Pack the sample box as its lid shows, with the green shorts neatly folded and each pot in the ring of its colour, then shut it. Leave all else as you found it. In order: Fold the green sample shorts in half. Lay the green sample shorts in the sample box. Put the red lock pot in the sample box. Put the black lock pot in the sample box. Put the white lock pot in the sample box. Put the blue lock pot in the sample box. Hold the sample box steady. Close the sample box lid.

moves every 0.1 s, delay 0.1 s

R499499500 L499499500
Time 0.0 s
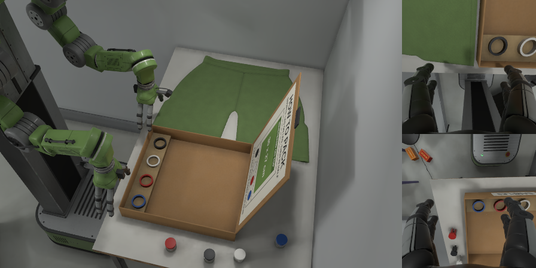C553 R431764397500600500524500597126t518426647i518574647m482574647r482426647e367729429 L453774486500600500476500403126t518574647i518426647m482426647r482574647e390732525

B502502500
R499500501 B507506500
L500500501 B515512500
B523517500
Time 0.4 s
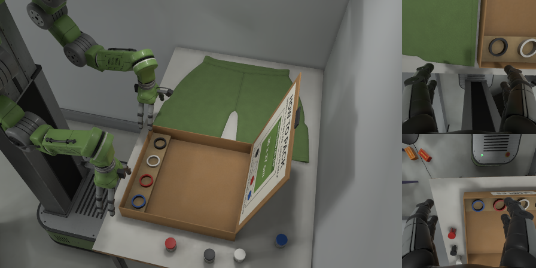C553 R433763398500600500524500597126t518426647i518574647m482574647r482426647e368729430 L454773486500600500476500403126t518574647i518426647m482426647r482574647e391732525

L504502503 B530523500
B535528500
B540532500
B545536500
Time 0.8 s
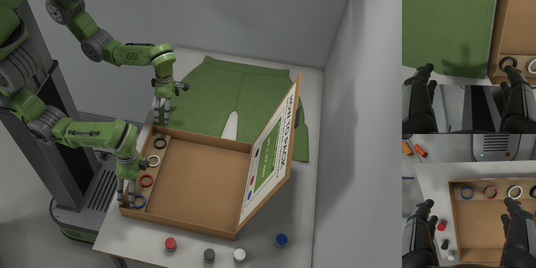C553 R447764404500600500524500597126t518426647i518574647m482574647r482426647e383729436 L468774493500600500476500403126t518574647i518426647m482426647r482574647e405732532

B549539500
B552540500
B553541500
B553542500
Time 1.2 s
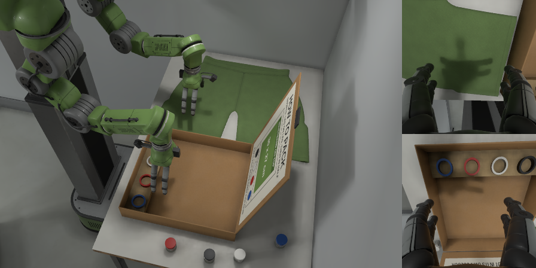C553 R475763417500600500524500597126t518426647i518574647m482574647r482426647e407729447 L496774505500600500476500403126t518574647i518426647m482426647r482574647e430732543

B552542500
B551540501
B549538501
B544535500
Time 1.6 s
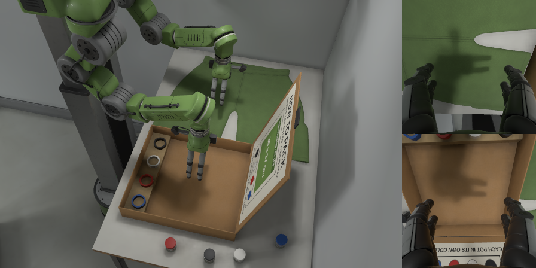C553 R502764429500600500524500597126t518426647i518574647m482574647r482426647e434729459 L523774518500600500476500403126t518574647i518426647m482426647r482574647e457732555

B540532500
B535527500
B529523500
B522517500
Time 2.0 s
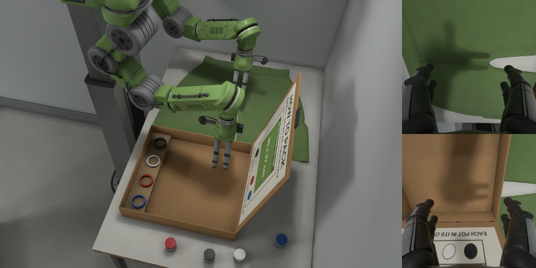C553 R522764438500600500524500597126t518426647i518574647m482574647r482426647e455729469 L543774527500600500476500403126t518574647i518426647m482426647r482574647e478732565

B515512500
B507506500
hold
hold
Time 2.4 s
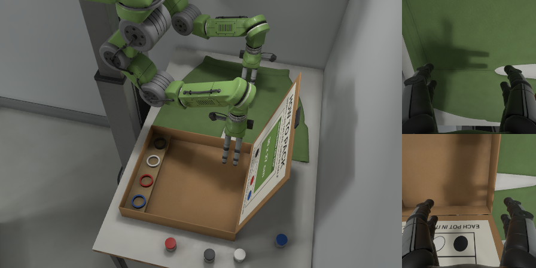C553 R528764441500600500524500597126t518426647i518574647m482574647r482426647e463729473 L550774530499600500476500403126t518574647i518426647m482426647r482574647e486732569

hold
hold
hold
hold
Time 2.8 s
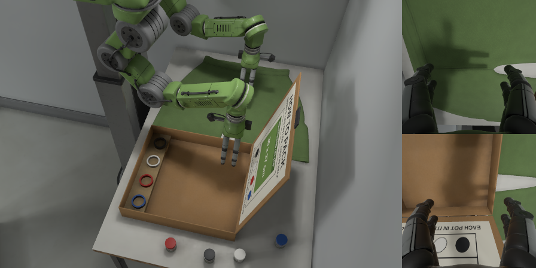C553 R527764441500600500524500597126t518426647i518574647m482574647r482426647e463729473 L549774529500600500476500403126t518574647i518426647m482426647r482574647e486732568

hold
hold
hold
R499500500 L499500500
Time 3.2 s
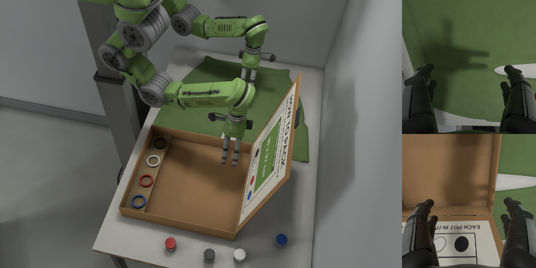C553 R528764441500600500524500597126t518426647i518574647m482574647r482426647e463729473 L549774530500600500476500403126t518574647i518426647m482426647r482574647e486732569

R500506500e501506500 L500506500e501506500
R500514501e500514500 L500514501e500514500
R499520501e500520500 L499520501e500520500
R499522500e500523500 L499522500e500522500
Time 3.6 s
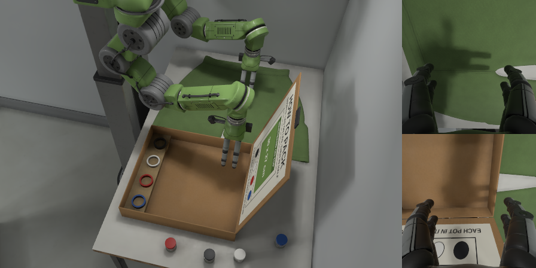C553 R528768441500600500524500597126t518426647i518574647m482574647r482426647e463732473 L549778530500600500476500403126t518574647i518426647m482426647r482574647e486735568

R499520500e500521500 L499521500e500522500
R499515501e500516500 L499515500e500517500
R499507501 L499507501e500509500
L499501501
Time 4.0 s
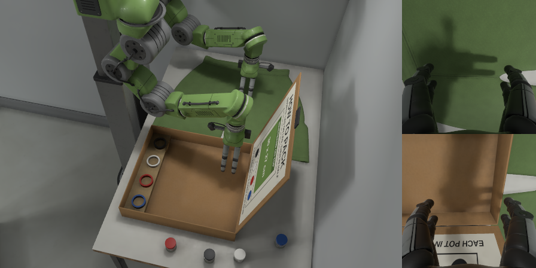C553 R528776441500600500524500597126t518426647i518574647m482574647r482426647e463741473 L549786529500600500476500403126t518574647i518426647m482426647r482574647e486744568

hold
hold
hold
R501499506500502500500t500505500i500495500m500495500r500505500 L501500502500498500500t500495500i500505500m500505500r500495500
R501499509499502500500t500510500i500490500m500490500r500510500 L503500503500496499500t500489500i500511500m500511500r500489500
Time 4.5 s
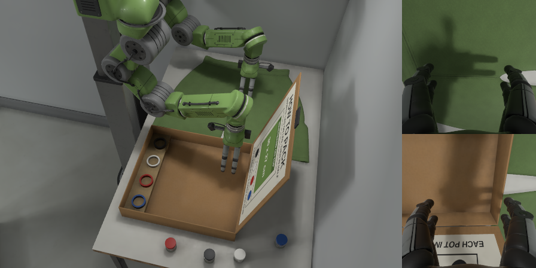C553 R528776441500600500524500597126t518426647i518574647m482574647r482426647e463741473 L549786530500600500476500403126t518574647i518426647m482426647r482574647e486744568

Rt500511500i500489500m500489500r500511500 Lt500488500i500512500m500512500r500488500
Rt500510500i500489500m500489500r500511500 Lt500491500i500511500m500511500r500489500
Rt500507500i500489500m500489500r500511500 Lt500494500i500511500m500511500r500489500
Rt500505500i500489500m500489500r500511500 Lt500495500i500511500m500511500r500489500
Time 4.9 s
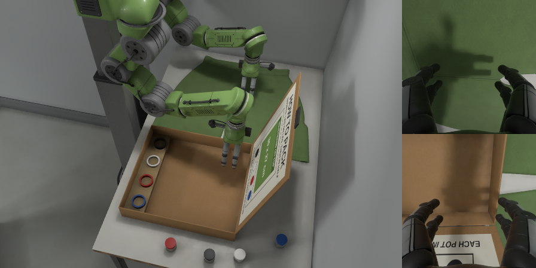C553 R528776443500600499525501597106t518439647i518561647m482561647r482439647e463741473 L550786530501600500480500402106t518561647i518439647m482439647r482561647e486744568

Rt500505500i500489500m500489500r500511500 Lt500495500i500511500m500511500r500489500
Rt500506500i500489500m500489500r500511500 Lt500493500i500511500m500511500r500489500
Rt500507500i500489500m500489500r500511500 Lt500492500i500511500m500511500r500489500
R499499501t500508500i500489500m500489500r500511500 L498499501t500492500i500512500m500512500r500488500
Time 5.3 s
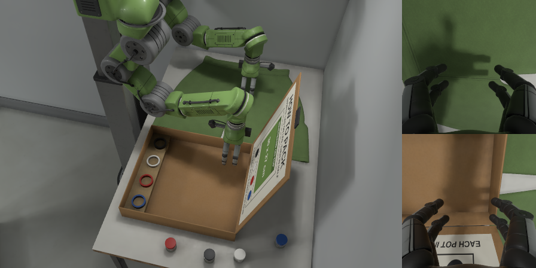C553 R528776443500600499525501597085t518446647i518548647m482548647r482452647e463741473 L550786530501600500480500402085t518554647i518453647m482453647r482547647e486744568

Rt500509500i500489500m500489500r500511500 Lt500491500i500512500m500512500r500488500
Rt500509500i500488500m500488500r500512500 Lt500491500i500512500m500512500r500488500
Rt500509500i500488500m500488500r500512500 Lt500491500i500512500m500512500r500488500
Rt500510500i500494500m500494500r500506500 Lt500490500i500506500m500506500r500494500
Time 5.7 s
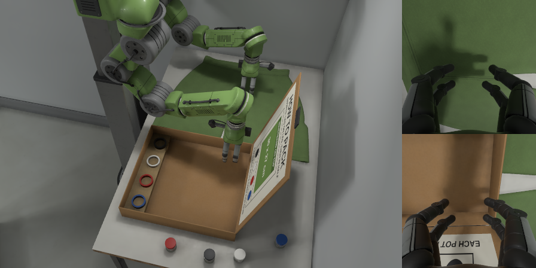C553 R528776443500600499525501597065t518455647i518536647m482536647r482464647e463741473 L550786530501600500480500402063t518544647i518465647m482465647r482535647e486744569

Rt500512499i500494499m500494499r500506499 Lt500488500i500505500m500505500r500495500
Rt500512499 Lt500488500
Rt500504499i500491498m500491498r500509498 Lt500496499i500509498m500509498r500491498
Rt500510497i500480494m500480494r500520494 Lt500490497i500519494m500519494r500481494
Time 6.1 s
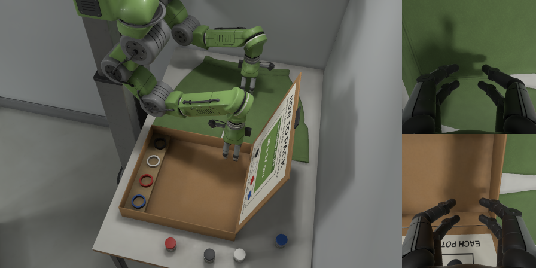C553 R528776443500600499525501597039t518471646i518526646m482526646r482474646e463741473 L550786530501600500480500402039t518529647i518474647m482474647r482526647e486744569

Rt500499501i500504501m500504501r500496501 Lt500499500i500498500m500498500r500502500
R501500505500501499500t500493501i500515502m500515502r500485502 L501500501501498500500t500503501i500489502m500489502r500511502
R504500511499503497500t500489502i500519503m500519503r500481503 L503500503501496500500
R507500514498504496500e497505502 L504500504500495499500
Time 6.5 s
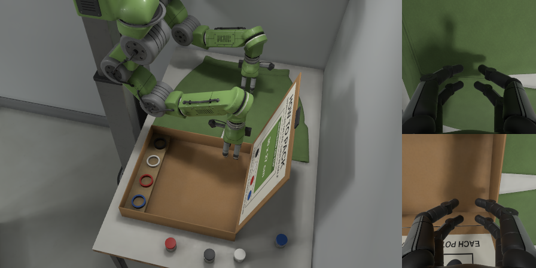C553 R528776444500600499526501597035t518472646i518523646m482523646r482477646e463742473 L550786530500600501481501402031t518525646i518478646m482478646r482522646e486744568

R508500515498504497500i500505500m500505500r500495500e496501502 L504499504500495499500i500497500m500497500r500503500
R507499516498504497500e496501502 L505499504501494499500
R507499516498504496500e495502502 L505499505501494498500
R508500517498505495500e496504501 L505500505501493498500e500501500
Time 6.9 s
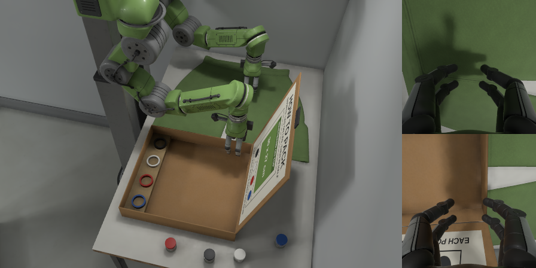C553 R532776450505600496532502595052t518465647i518534647m482534647r482466647e461743474 L552786532501600502489502401041t518529647i518471647m482471647r482529647e487745568

R508500517498505495500e497506501 L506500505501493499500e500498500
R509500518498506496500 L507499506501492499500
R509501520499508498500 L508499506501491498500
R510500521500509498500 L508500506501491498500
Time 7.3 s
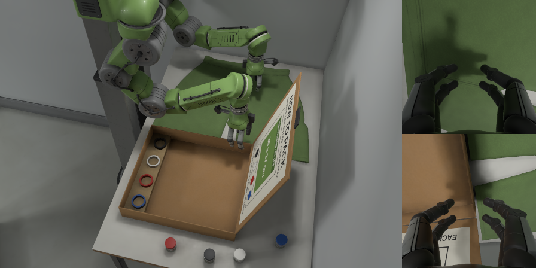C553 R536776457511599491540504592053t518465647i518534647m482534647r482466647e460745474 L555786534503600503500503400042t518529647i518471647m482471647r482529647e488745567

R510500522500510498500 L509500507501490498500
R511500523499511498500e508498501 L510500508501489498500
R511500523499511498500 L510500508501488498500
R511500521499512498500 L511499509501488497500
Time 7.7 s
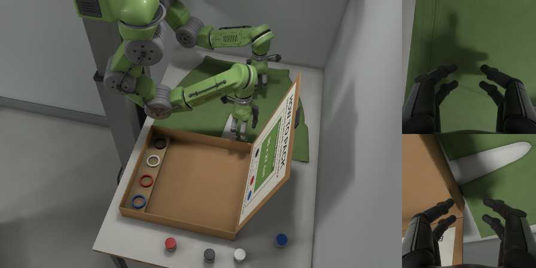C553 R542777467512599488554504584053t518465647i518534647m482534647r482466647e464746474 L560787537505600505516505401042t518529647i518471647m482471647r482529647e490745567

R511501517499513497500 L511500509502487497500
R513501513500513497500 L512499509502486497500
R516501509500513498500e509501502 L512500509502486498500e510505497
R519501506500514499500e522499504 L513500510502486498500e507503498
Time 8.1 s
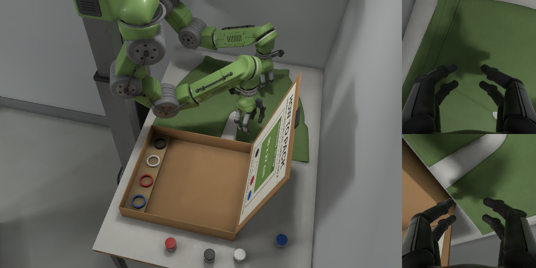C553 R547777474512598484567503574053t518465647i518534647m482534647r482466647e470747476 L565787541507599508533505406042t518529647i518471647m482471647r482529647e493746566

R523502505500515499500e515500503 L513499510502486497500e510503497
R526503503500515499500e511496502 L513499510502485497500e510503497
R527503501500514499500 L513499509501485497500
R527502499500514499500 L513500509501486497500
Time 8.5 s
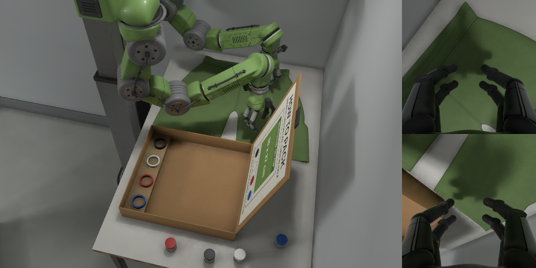C553 R556779476511598482582502558053t518465647i518534647m482534647r482466647e479745477 L571787545509599513553506415042t518529647i518471647m482471647r482529647e498747564

R526504498500514498500 L513500510502486497500
R525504496500514498500 L512499509502486497500
R522503495500513498500 L512499509502487498500
R520503494500512498500 L512499509502487498500
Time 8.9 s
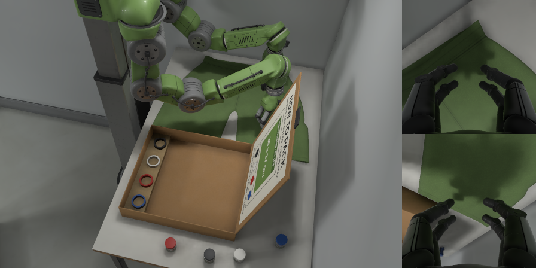C553 R568780475507598479592501538053t518465647i518534647m482534647r482466647e492743479 L577787549509598517571506429042t518529647i518471647m482471647r482529647e502748563

R519504493500512498500 L510500508501487497500
R518504492500511498500 L510500507501488497500
R516503491501511498500 L510499507502490498500
R515503491501510498500 L509499507502490498500
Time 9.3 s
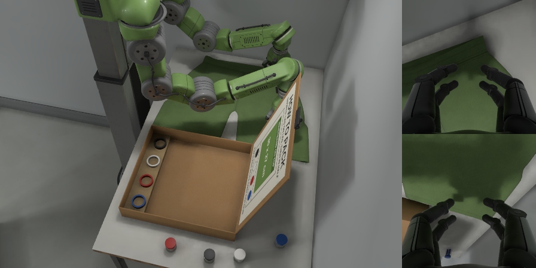C553 R579783472505597478598499518053t518465647i518534647m482534647r482466647e501742478 L583787553509597521585504447042t518529647i518471647m482471647r482529647e507747563

R514503491500509498500 L508499506501491498500
R512503491500508498500 L507499506501492498500
R511503492501508498500 L506499505501492498500
R510503492501507499500 L505500505501492499500
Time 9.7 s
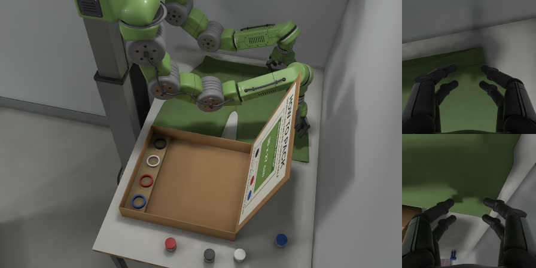C553 R585784468504597478600497503053t518465647i518534647m482534647r482466647e507740477 L588787556508597524591503459042t518529647i518471647m482471647r482529647e511747562

R509502492500506499500 L506499504501493499500
R508501492500506499500 L505499504501494499500
R507502493500506499500 L505499504500495498500
R507502493500505499500 L504499504500495499500
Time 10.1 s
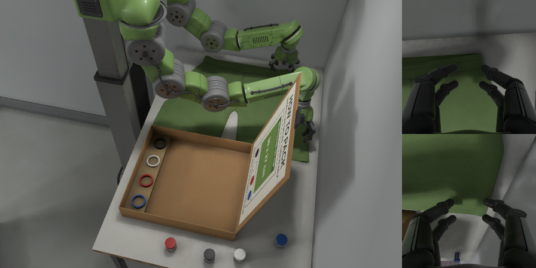C553 R589786465502598478600496494053t518465647i518534647m482534647r482466647e512738476 L590787558507596526595502468042t518529647i518471647m482471647r482529647e514746562

R506501493500505499500 L504499503501495499500
R504500495 L502499502501497499500
hold
hold
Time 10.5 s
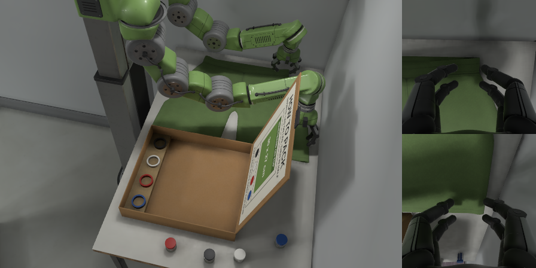C553 R592787462501598478599495486053t518465647i518534647m482534647r482466647e515737475 L592787560506596527597501476042t518529647i518471647m482471647r482529647e516746562

hold
hold
R501500498t500502500i500499500m500499500r500501500 L500501501
R503501496500501500500t500503499i500496499m500496499r500504499 L501502502499499500500
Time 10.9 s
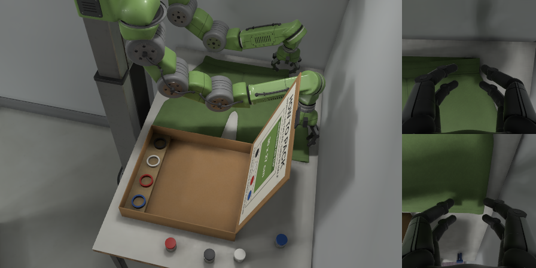C553 R593787461502598478599495486053t518465647i518534647m482534647r482466647e515737475 L592787560507596527597500476042t518529647i518471647m482471647r482529647e516746562

R503502495501501501500t500511497i500486497m500486497r500514497 L502503502
R503503494t500502500i500498500m500498500r500502500 L503503503499500500500
R504503493501501500500t500508499i500489498m500489498r500511498 L503504504
R503504493501501501500t500496501i500505501m500505501r500495501 L502505504499500500500
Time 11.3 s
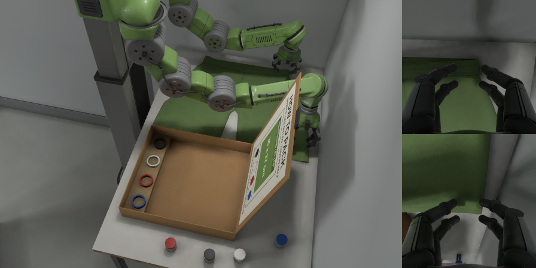C553 R594788459501598479599496485037t518473645i518526645m482526645r482474645e517736474 L594789561506596526597500476042t518529647i518471647m482471647r482529647e517746562

R504505493501501501500 L502506503
R503507494501501501500 L502507503499500500500
R503507494501501501500i500503501m500503501r500497501 L502508502
R501508496501501501500 L501508502499500500500
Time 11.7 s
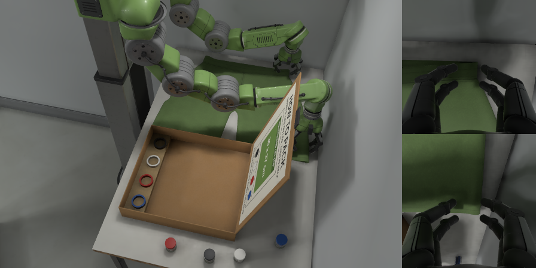C553 R596791457498598481599498483044t518469646i518530646m482530646r482470646e520734472 L595792562506597525597500476042t518529647i518471647m482471647r482529647e518747563

R500508497 L499507502
R499508498 L499506501
R499507499 L499506500
R499506499 L499505500
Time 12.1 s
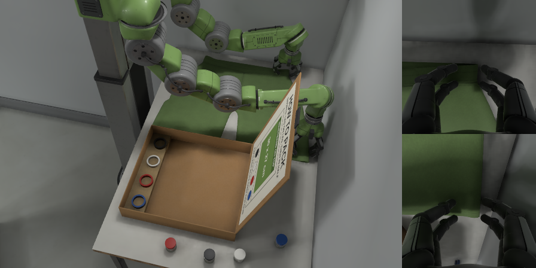C553 R597795455497598481598500482046t518469646i518531647m482531647r482469647e521733471 L596795563505597524597501477042t518529647i518471647m482471647r482529647e517748563

R499505499 L499505500
R499504500 L499504500
R499502500
hold
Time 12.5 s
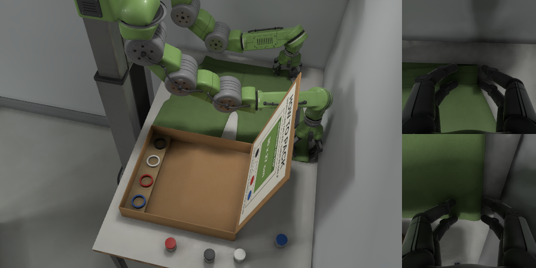C553 R597797455497598481598499482046t518469646i518531647m482531647r482469647e522734471 L596797563506597524597500476042t518529647i518471647m482471646r482529647e518749563

hold
R498502500t500504501i500495500m500495500r500505500 L498503500t500494500i500505500m500504501r500495500
R497502500 L497503500
R496501500t500504500i500495500m500495500r500505500 L496503501t500494500i500505500r500495500
R497502500t500506500i500495500m500495500r500505500 Lt500494500i500505500m500505500r500495500
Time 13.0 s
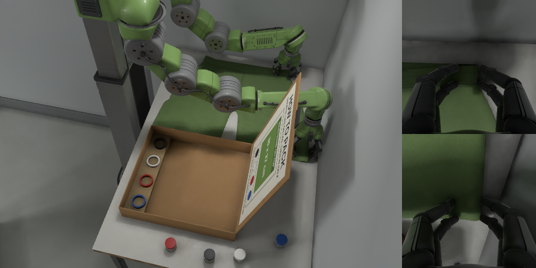C553 R597797455497598482598500483041t518471647i518528647m482528647r482472647e522734471 L595797563505597524597500476034t518524647i518474647m482472646r482526647e517749563

R497502500t500505500i500495500m500495500r500505500 L497503500t500494500i500505500m500504500r500495500
Rt500505500i500495500m500495500r500505500 L497503500t500494500i500505500m500504500r500495500
R497502500t500505500i500495500m500495500r500505500 L497503501t500494500i500505500m500504501r500495500
R497502501t500505500i500495500m500495500r500505500 L497503501t500494500i500505500m500504501r500495500
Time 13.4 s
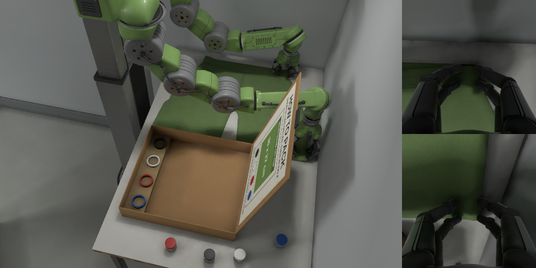C553 R596797455497598482598500483032t518475647i518523647m482523647r482477647e521734471 L595797563505597524597500476023t518518647i518479647m482475646r482522647e517749563

R496502501t500505500i500495500m500495500r500505500 L496503501t500494500i500505500r500495500
Rt500505500i500495500m500495500r500505500 Lt500494500i500505500m500504501r500495500
R498502500t500505500i500495500m500495500r500505500 Lt500494500i500505500m500504501r500495500
Rt500505500i500494500m500495500r500505500 L498503500t500494500i500505500m500504500r500494500
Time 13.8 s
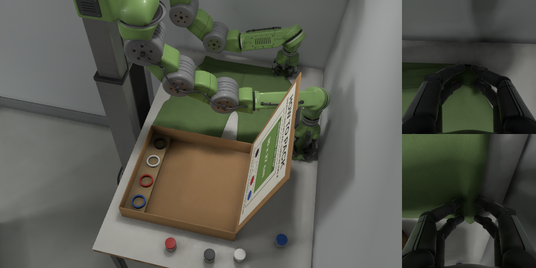C553 R595797455497598482598500482021t518480647i518517647m482517647r482483647e520735471 L594797563505597524597500476008t518509647i518485647m482479646r482517647e516749564

Rt500505500i500494500m500495500r500505500 Lt500494500i500505500m500505500r500494500
Rt500505500i500494500m500495500r500505500 Lt500494500i500505500m500505500r500494500
Rt500505500i500494500m500495500r500505500 Li500506499r500494499
Rt500505500i500494500m500495500r500505500 Li500507499m500505500r500493499
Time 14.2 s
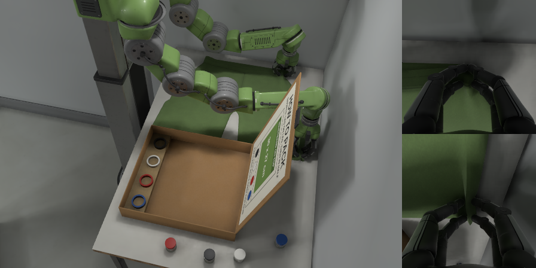C553 R595797456497598482598500482010t518485647i518511647m482511647r482489647e520735471 L594797563505597524597500476000t518503648i518490647m482482646r482512647e516749564

Rt500499500i500493499m500494500r500506500 Li500508499r500494499
Ri500492498m500493499r500507499 Li500508499m500500501r500494500
Ri500491499m500492499r500508499 Li500509498m500499500r500494499
Rt500506498i500491496m500490495r500510495 Li500509498r500493499
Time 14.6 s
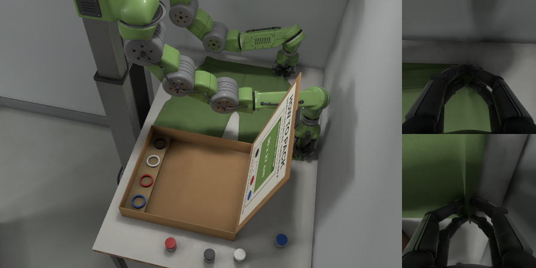C553 R595797456497598482598499482006t518486647i518508648m482509648r482491648e520735471 L594797563506597524597500476000t518503648i518491649m482484647r482508647e516749564

Rt500518492i500476486m500474485r500526485 Lt500491495i500514494m500509497r500490495
Rt500528486i500464474m500461473r500539473 Lt500480488i500529483m500525489r500476486
Rt500529483i500462470m500458468r500543468 L498503501t500471480i500541470m500538479r500464474
Lt500469479i500543467m500539477r500463472
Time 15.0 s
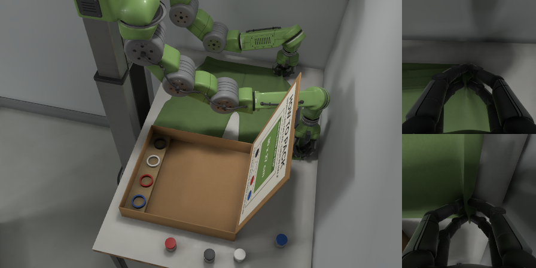C553 R595797456497598482598499482001t518487646i518504647m482508648r482492648e519736471 L594797563505597524597500476000t518503648i518493649m482484646r482504646e516749564

Ri500462471
Rt500528485m500458469
R499501500
R498499500 L499501501
R498496501499500499500 L499500501500500499500
R498494501 L498500501
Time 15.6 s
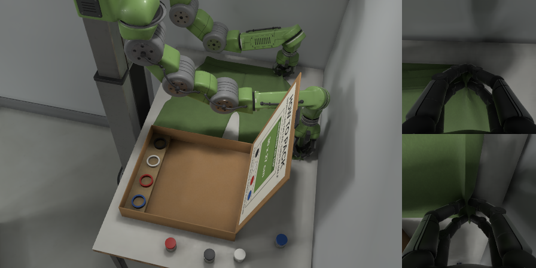C553 R595797456497598482598499482000t518488646i518504647m482508648r482492648e519736471 L594797563506597524597500476000t518502647i518493648m482485645r482503646e516749564

R498493501t500524487i500466476m500462474r500538474 L498499501
R498491502500500499500t500518492i500474484m500470482r500531482 L498497500500500499500
R497491502500500498500t500513495i500481489m500477488r500524488 L498497500t500471480i500542468m500537478r500464473
R496490502 L498496500500500498500t500477486i500535477m500529485r500471481
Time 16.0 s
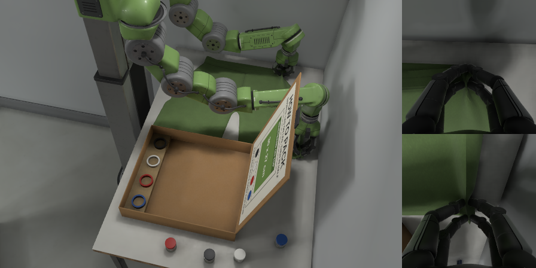C553 R594794456499598481598498483001t518488646i518505647m482508648r482492648e518736472 L593797563507597523597499476000t518502647i518493648m482486645r482503646e515750564

R496489502499500499500i500480489 L498495500t500483491i500527485m500521492r500479489
R495488502499500499500 L498495500500500499500t500484492i500524487m500518493r500482490
R495487502500500498500 L498495501500500498500
R494486503500500498500 L498494501
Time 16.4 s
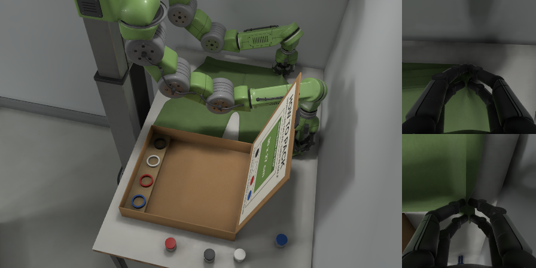C553 R593790457501598480598496483001t518488646i518505647m482508648r482492648e516737472 L593795563509597523597497476000t518502648i518493649m482485646r482504646e513750564

R493485503499500498500 L498493500499500498500
R492483503499500497500 L497492500499500497500
R490482503499500497500 L496492501499500496500
R488481503499500496500i500479488m500476487r500524487 L496491501499500495500
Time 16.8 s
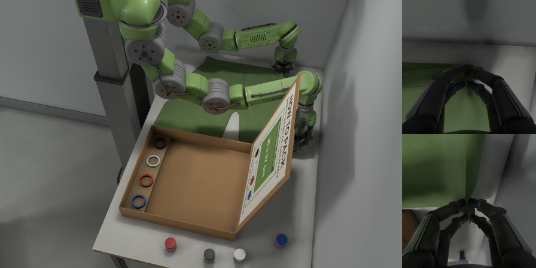C553 R590782459506598479598491483001t518488646i518505647m482508648r482492648e512739473 L593792564513597522597492476000t518503648i518493649m482485646r482504646e511750565

R487480503499500496500t500516492i500475485m500472484r500528484 L496491501499500495500
R485479504499499496500t500519490i500471481m500468480r500532480 L495490502499500495500
R485479504499499496500t500522489i500468479m500464477r500536477 L495489502499500496500
R484480504499500496500t500524487i500465475m500461473r500539473 L495489501499500496500
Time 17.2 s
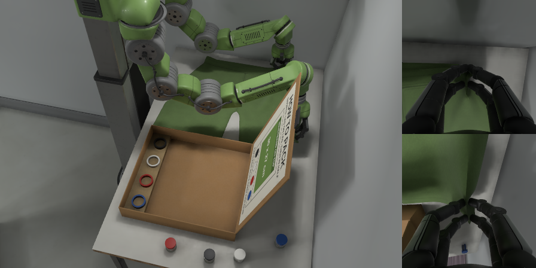C553 R585773460512597478597484484001t518488646i518505647m482508648r482492648e506740474 L591788564520596520596485477000t518503648i518493649m482485646r482504646e507752566

R484481504499500496500t500527484i500462471m500458469r500542469 L495490501499500495500
R484482504499500496500i500461470 L494491501499500495500
R484483503499500496500 L494490501500500496500
R483484503499500496500 L494491502500500496500
